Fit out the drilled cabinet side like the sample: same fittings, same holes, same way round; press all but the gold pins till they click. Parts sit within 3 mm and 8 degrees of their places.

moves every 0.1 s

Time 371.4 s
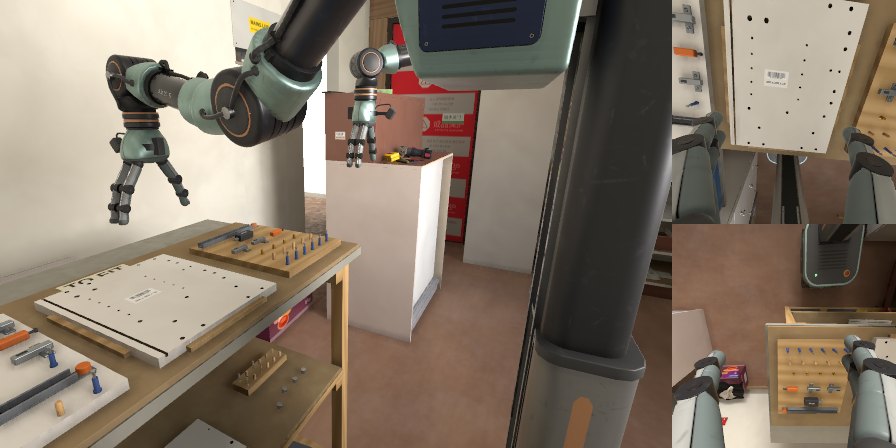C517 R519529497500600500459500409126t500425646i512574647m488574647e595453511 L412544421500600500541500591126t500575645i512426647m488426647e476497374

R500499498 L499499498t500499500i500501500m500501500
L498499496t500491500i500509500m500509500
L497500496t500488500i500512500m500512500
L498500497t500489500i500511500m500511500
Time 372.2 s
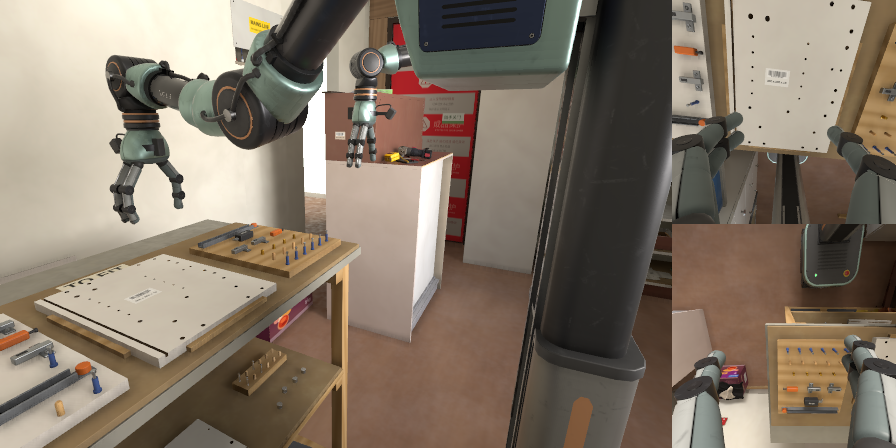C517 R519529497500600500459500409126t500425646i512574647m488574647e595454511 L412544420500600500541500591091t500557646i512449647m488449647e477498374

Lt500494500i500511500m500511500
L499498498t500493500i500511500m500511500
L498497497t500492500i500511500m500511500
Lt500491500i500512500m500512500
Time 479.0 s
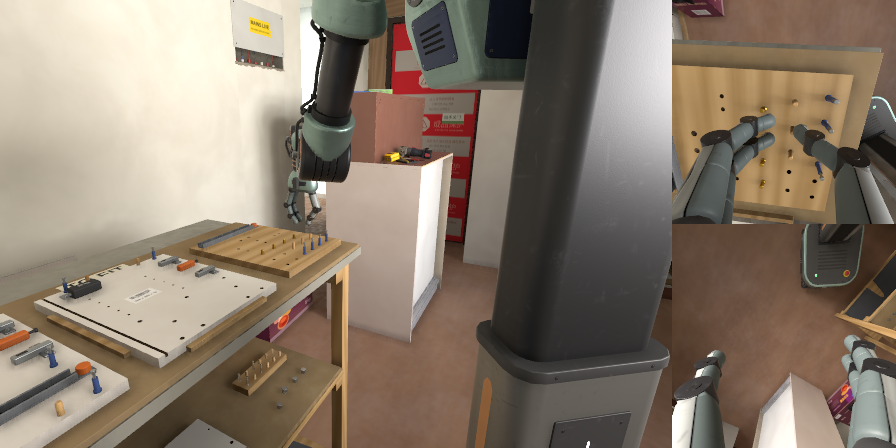C517 R649529481500600500401500483126t500425646i512574647m488574647e704455425 L475574506496599510589508454019t500519646i512483647m488483647e494519422

hold
hold
hold
hold
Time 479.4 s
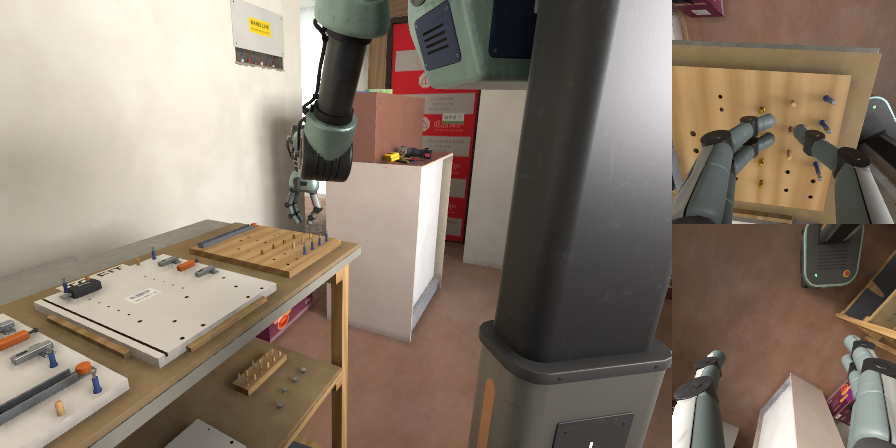C517 R650529481500600500401500483126t500425646i512574647m488574647e705455425 L476574506496599510588508454019t500519646i512483647m488483647e495519422

L505503502
L511507504
L511507504
L507505503501500501500
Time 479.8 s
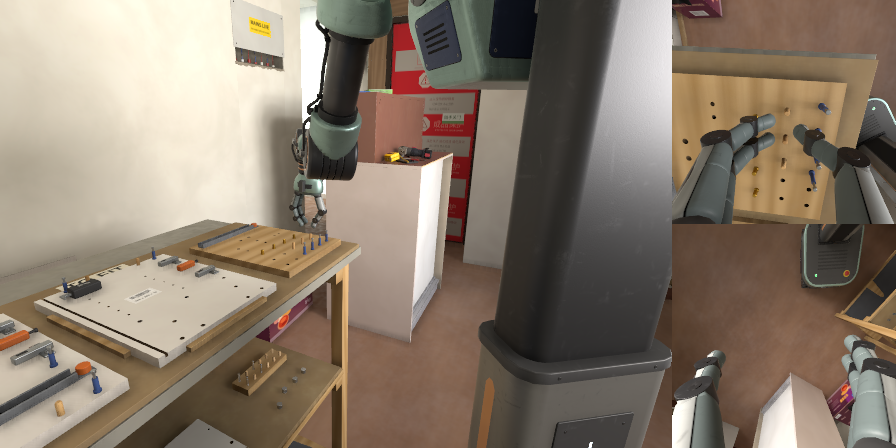C517 R650529481500600500401500483126t500425646i512574647m488574647e705455425 L479577507496599510588508454019t500519646i512483647m488483647e497519423

L502503501
hold
hold
hold
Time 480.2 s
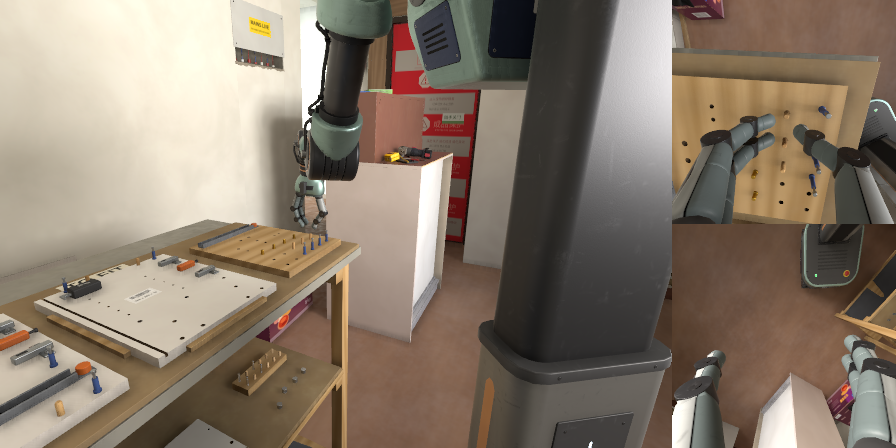C517 R650529481500600500401500483126t500425646i512574647m488574647e705455425 L480578508495599511588509454019t500519646i512483647m488483647e498519423

hold
hold
L500499499
L500499499
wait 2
L500509499
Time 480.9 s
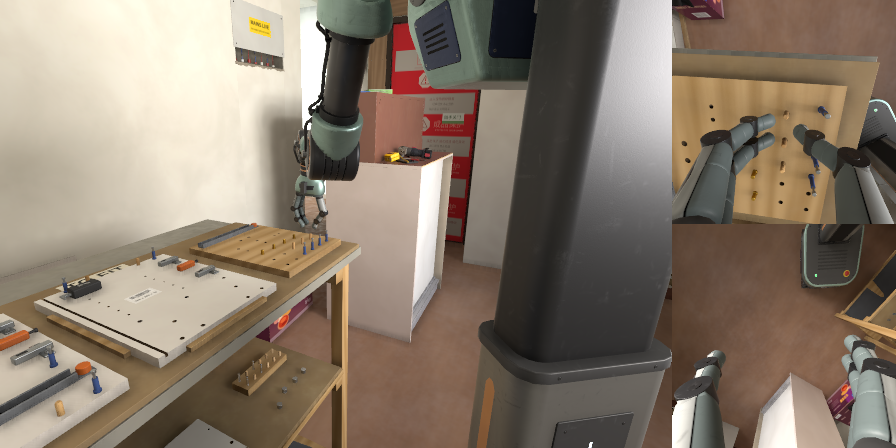C517 R650529481500600500401500483126t500425646i512574647m488574647e705455425 L480578508495599511588509454019t500519646i512483647m488483647e498519423

L500518500500500499500
L500521500
L499516500
L499510499
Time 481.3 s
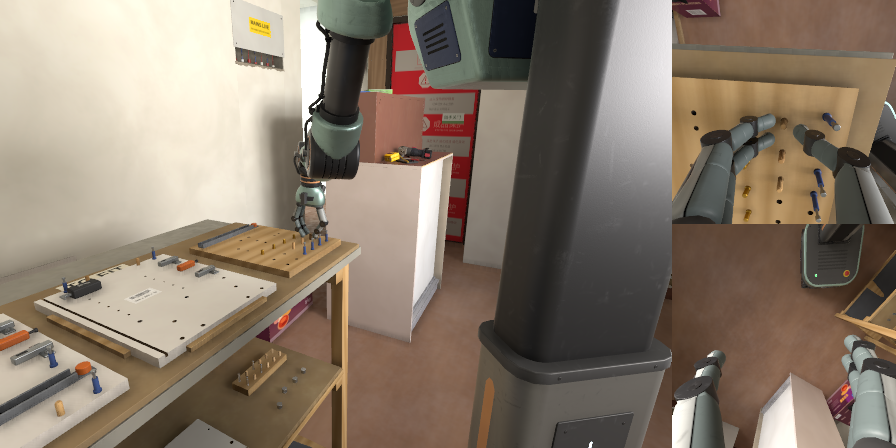C517 R650529481500600500401500483126t500425646i512574647m488574647e705455425 L480586508496599510588508454019t500519646i512483647m488483647e498519424

L499504499
L499501498
hold
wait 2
Lt500494500i500506500m500505500
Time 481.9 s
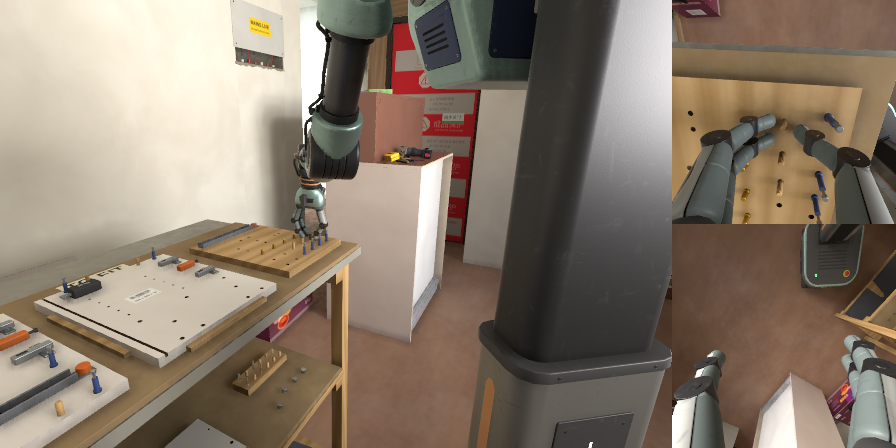C517 R650529481500600500401500483126t500425646i512574647m488574647e705455425 L480587508496599510588509454019t500519646i512483647m488483647e498519424

hold
L500499499t500494500i500506500m500505500
Lt500494500i500506500m500505500
Lt500494500i500506500m500505500
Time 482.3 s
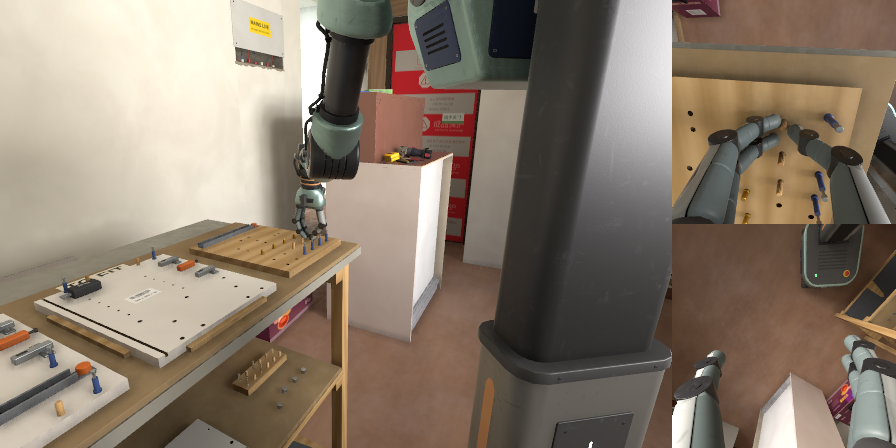C517 R650529481500600500401500483126t500425646i512574647m488574647e705455425 L480587508496599510588509454006t500512646i512489647m488488647e498519424

Lt500494500i500506500m500505500
Lt500499500i500501500m500505500
Lt500498499i500503499m500503500
Lt500494497i500506497m500502498
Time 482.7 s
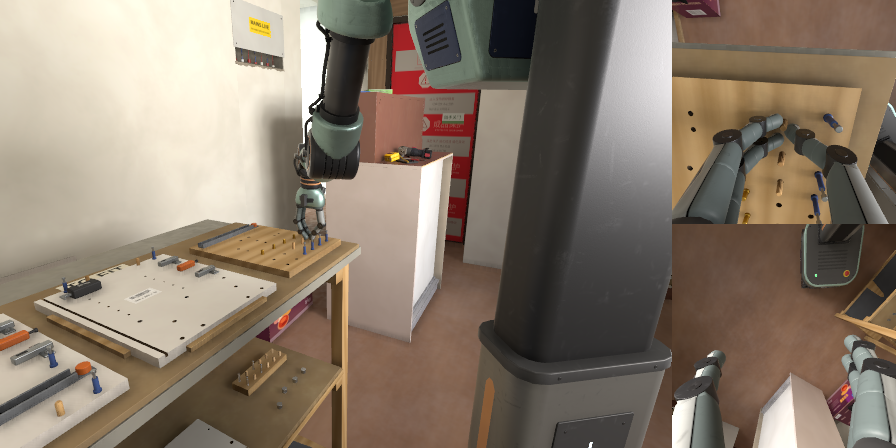C517 R650529481500600500401500483126t500425646i512574647m488574647e705455425 L480586508496599510588509454000t500509646i512490648m488493647e498519424

Lt500490495i500509496m500504497
Lt500488494i500511495m500506497
Lt500489495i500512495
Lm500503499
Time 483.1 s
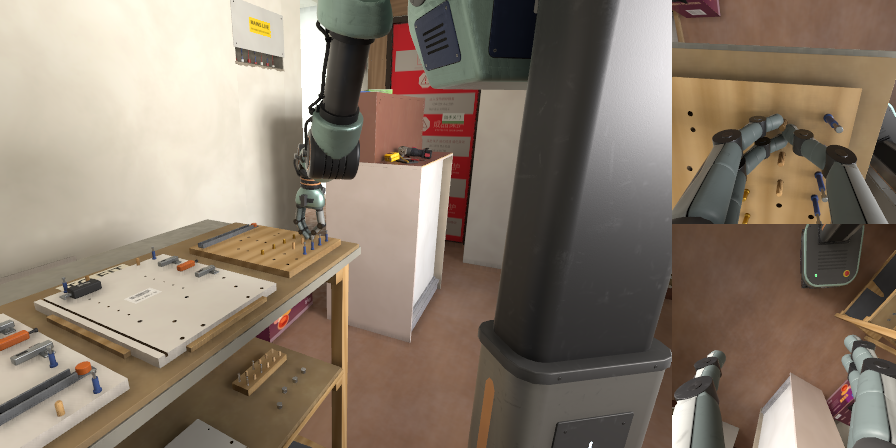C517 R650529481500600500401500483126t500425646i512574647m488574647e705455425 L480587508496599510588509454000t500507645i512491648m488497644e498519424

Lt500491496
hold
hold
L499496499t500493497i500510496m500501500
L499492499t500494498i500509496m500499500
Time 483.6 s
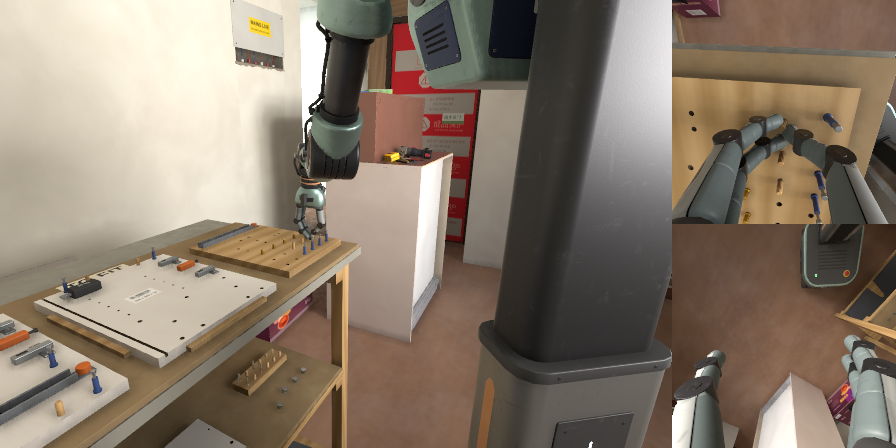C517 R650529481500600500401500483126t500425646i512574647m488574647e705455425 L480586508496599510588509454000t500507645i512491648m488497644e498519424

L499487499t500495498
L499483497i500508497m500499500
L497482487500499500500t500495498
L494485474500496500500t500496498
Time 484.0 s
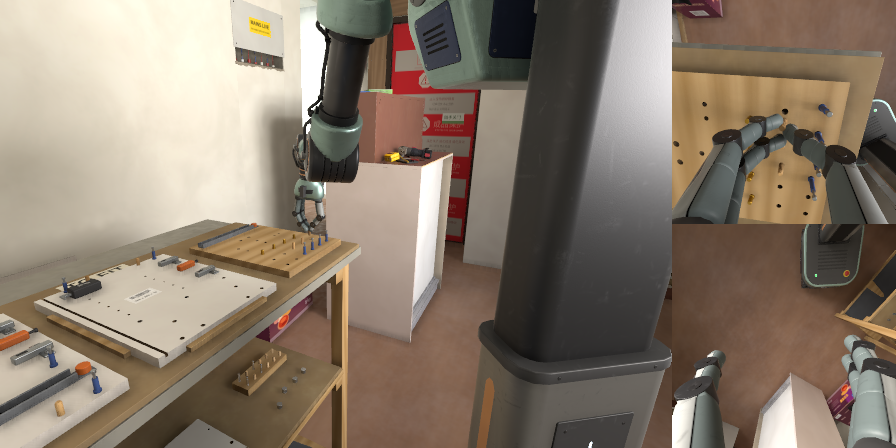C517 R650529481500600500401500483126t500425646i512574647m488574647e705455425 L480579505495599510589509455000t500507645i512491648m488496645e498520422

L490490460499491500500i500507497m500499500
L486493451499488500500
L486497447500486499500
L486500446500485499500
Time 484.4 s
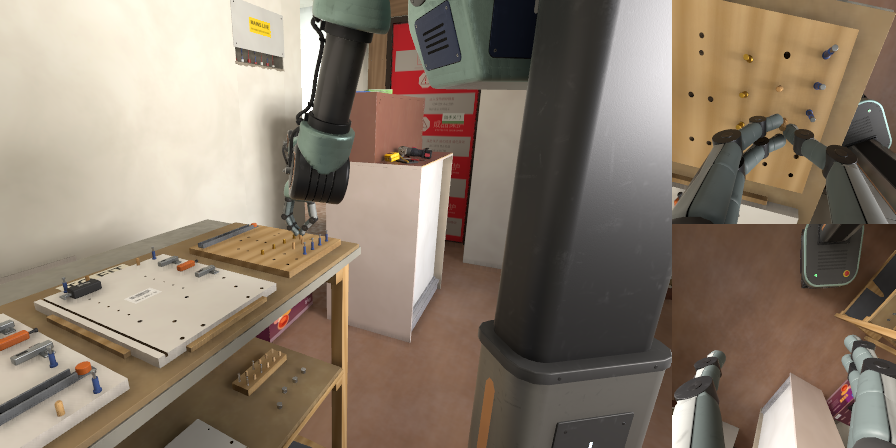C517 R650529481500600500401500483126t500425646i512574647m488574647e705455425 L475577489494599510595509469000t500508645i512491648m488495645e493525405

L486501446500485500500t500496499
L486501446499486500500
L486501447499486499500
L486501447499485499500
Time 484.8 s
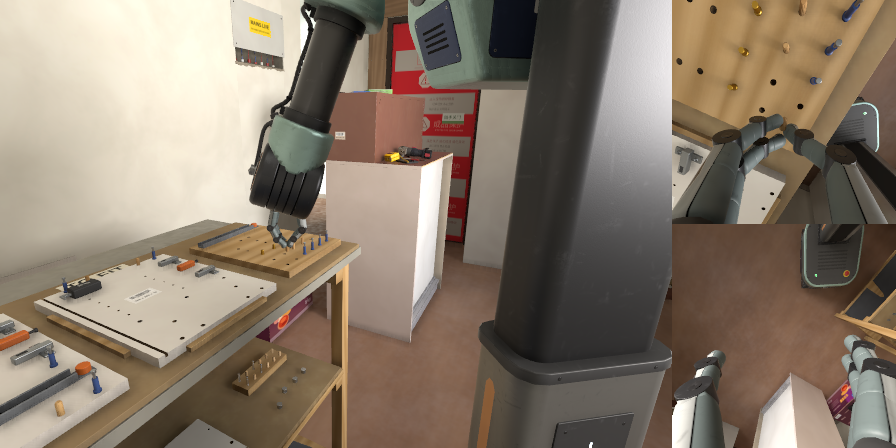C517 R650529481500600500401500483126t500425646i512574647m488574647e705455425 L468578464493599507599508492000t500508646i512491647m488495645e482525383

L486501446500485500500
L485501446500485500500
L485501446500485499500
L486501447500486499500
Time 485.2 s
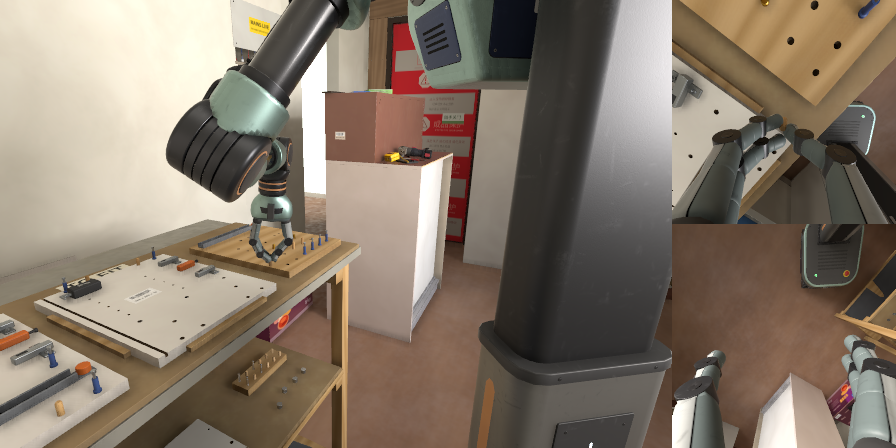C517 R650529481500600500401500483126t500425646i512574647m488574647e705455425 L462578442491599506599508513000t500508646i512491647m488495645e465512362

L487501449500486500500
L487501449500486500500
L489501456500490499500
L492501465499494499500
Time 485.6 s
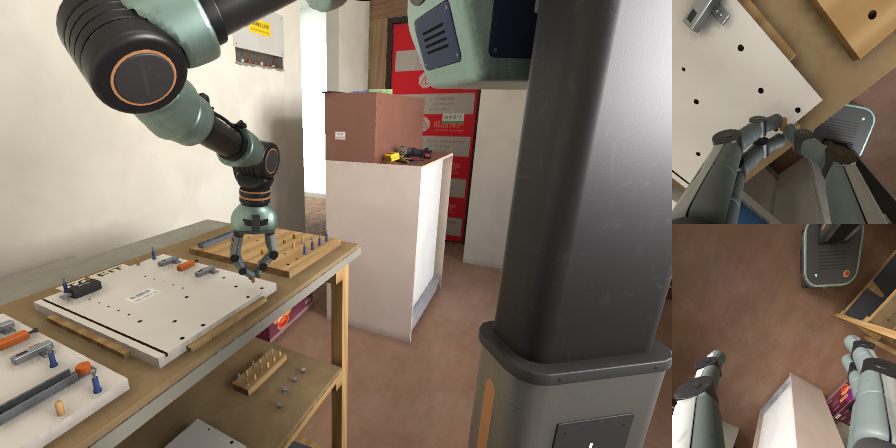C517 R650529480500600500401500483126t500425646i512574647m488574647e705455425 L457579422491599504595507529000t500508646i512491647m488495645e446485352

L495502477
L497503486
L498502493
hold
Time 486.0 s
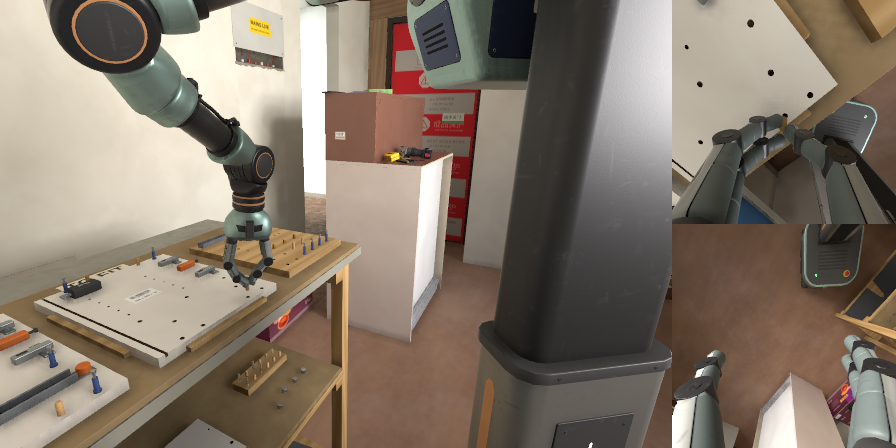C517 R650529481500600500401500483126t500425646i512574647m488574647e705455425 L456580418491600504595507530000t500508646i512491647m488495645e440475355

hold
hold
L500504498501500500500
L500507497502500500500
L500508498502500500500
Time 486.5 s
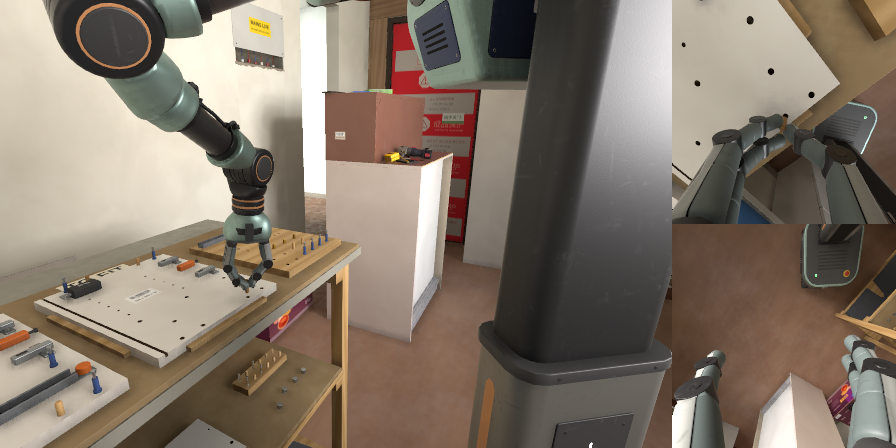C517 R650529481500600500401500483126t500425646i512574647m488574647e705455425 L456581417491600504595507530000t500508646i512491647m488495645e442477353

L500506499
L500503499
hold
hold
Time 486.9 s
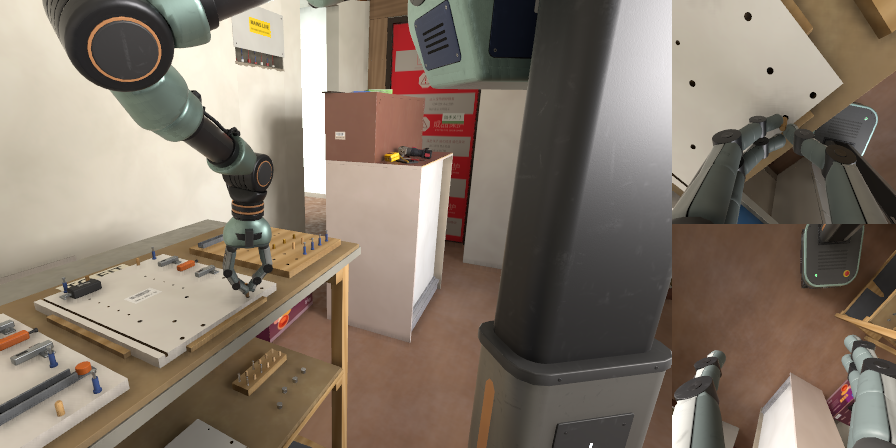C517 R650529480500600500401500483126t500425646i512574647m488574647e705455425 L455583417491599506595507530000t500508646i512491647m488495645e444480351

L501502499
L501503499
hold
L500500499
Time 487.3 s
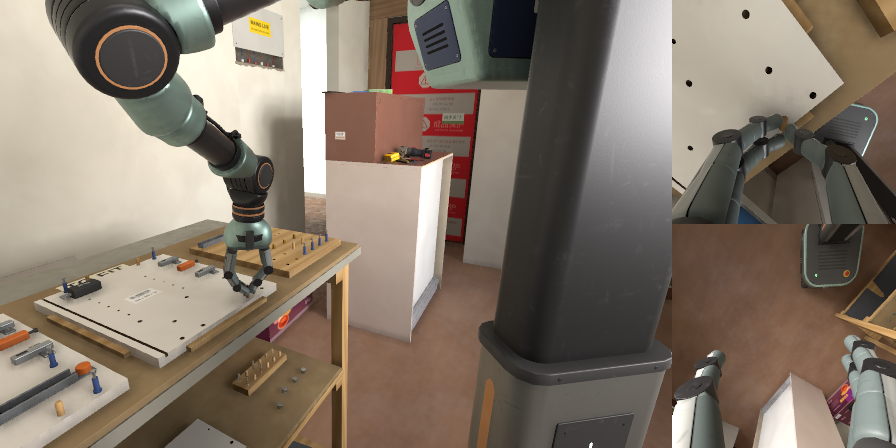C517 R650529481500600500401500483126t500425646i512574647m488574647e705455425 L456584417491599506595507530000t500508646i512491647m488495645e445482350

hold
hold
hold
L500500499
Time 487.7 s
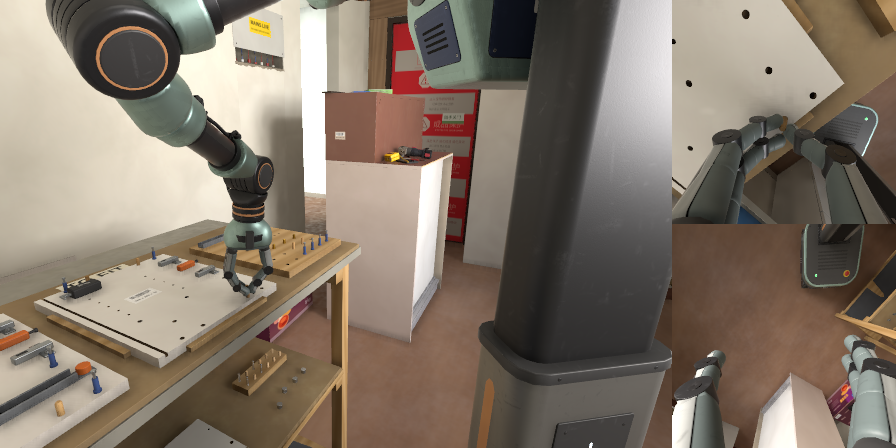C517 R650529481500600500401500483126t500425646i512574647m488574647e705455425 L456585417491599506595507530000t500508646i512491647m488495645e446482350

hold
hold
L500500499
L500501500
hold
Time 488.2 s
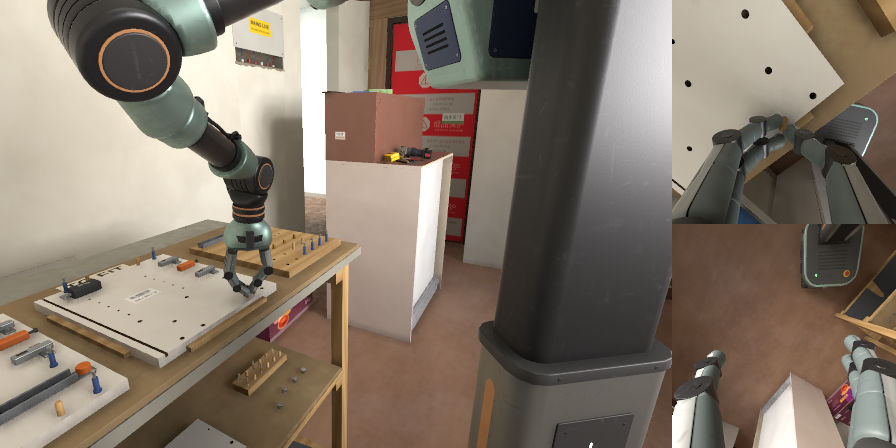C517 R650529481500600500401500483126t500425646i512574647m488574647e705455425 L456585417491599506595507530000t500508646i512491647m488495645e446482349

hold
hold
Lt500498499i500503499
Lt500499500i500501500
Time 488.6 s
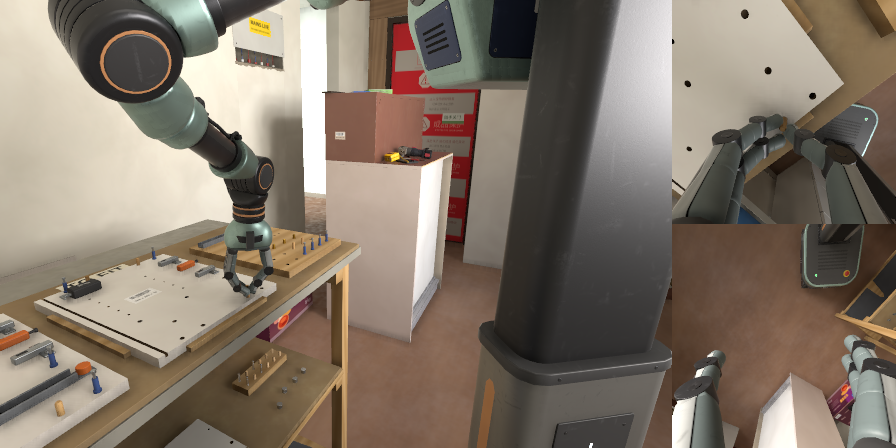C517 R650529481500600500401500483126t500425646i512574647m488574647e705455425 L456585417491599506595507530000t500508646i512491647m488495645e446483349

Lt500502500i500499500m500498500
Lt500503500i500497500m500497500
Lt500504499i500496499m500495500
Lt500509500i500493500m500491501
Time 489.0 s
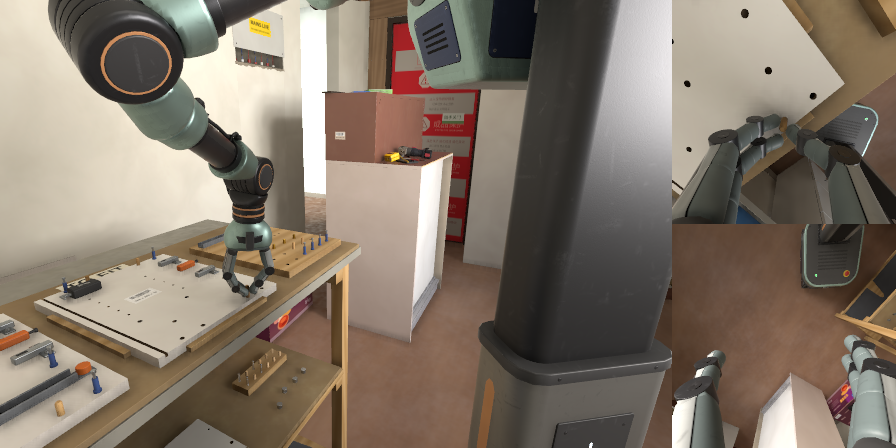C517 R650529481500600500401500483126t500425646i512574647m488574647e705455425 L456585417491599506595507530003t500511646i512488647m488492645e446483349

L500499499t500507500i500495500m500493502
Li500497500
Li500500499m500497501
hold
L500499499
L500498499
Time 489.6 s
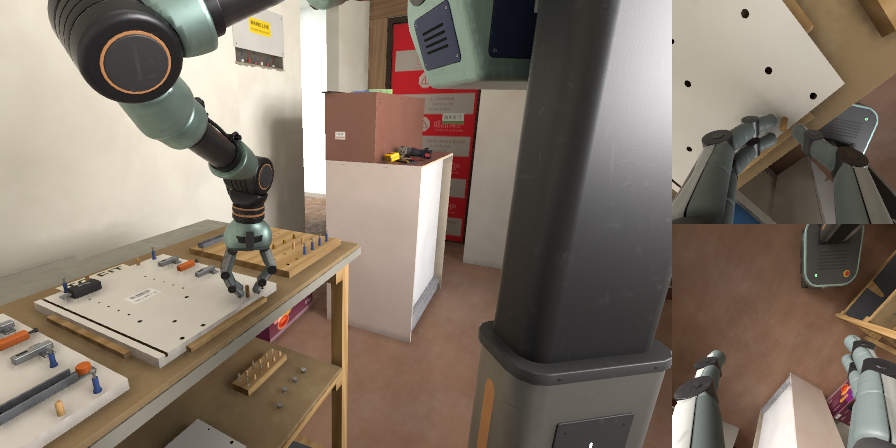C517 R650529481500600500401500483126t500425646i512574647m488574647e705455425 L456585417491599506595507530016t500518646i512484646m488485646e446483349

L500494499500500499500
L500489499499500497500
L499487499497500495500
L499487500496500493500
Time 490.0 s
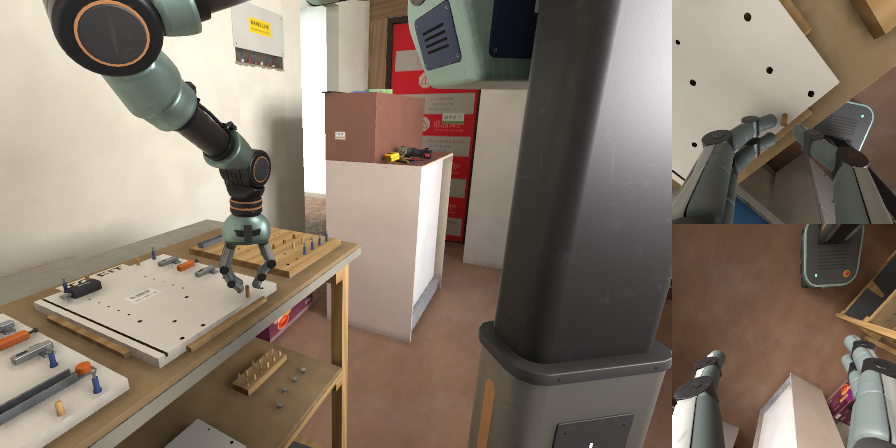C517 R650529480500600500401500483126t500425646i512574647m488574647e705455425 L456581417495600504595504530016t500518646i512484646m488484647e440474355

L499490500496500494500
hold
hold
hold
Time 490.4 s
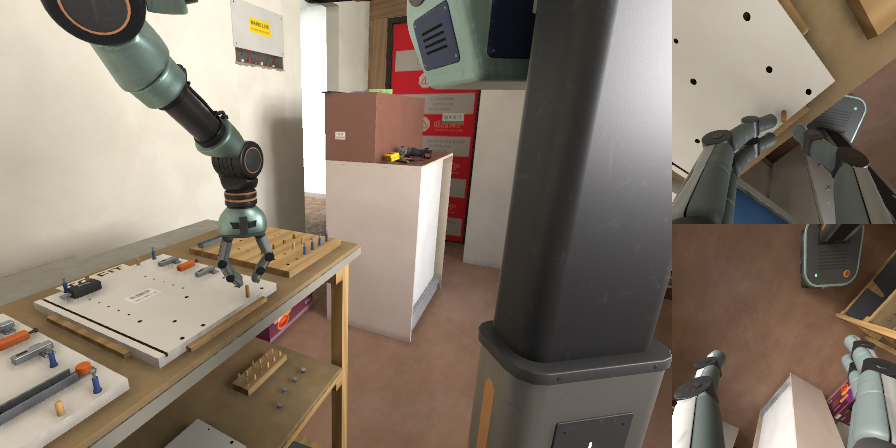C517 R650529481500600500401500483126t500425646i512574647m488574647e705455425 L455579417500600500595500530016t500518646i512484646m488484647e435467362

hold
hold
L494499500
L488500500
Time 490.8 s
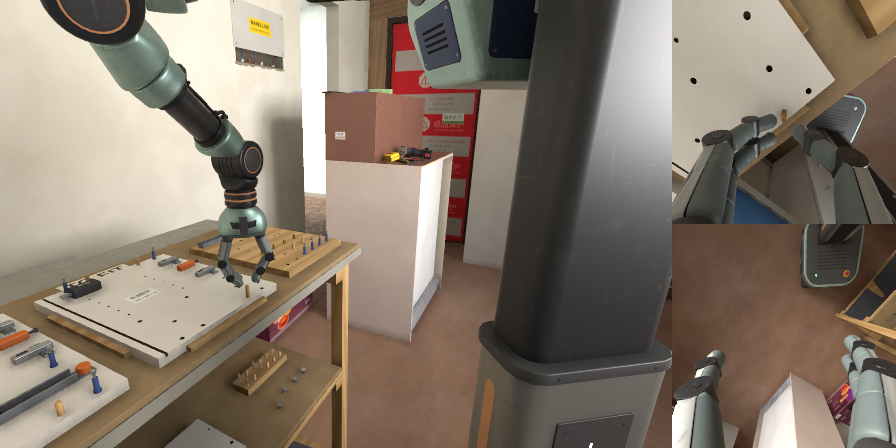C517 R650529480500600500401500483126t500425646i512574647m488574647e705455425 L455579417500600500595500530016t500518646i512484646m488484647e434466363

L487500500
L490501500
L494501499
L499503498
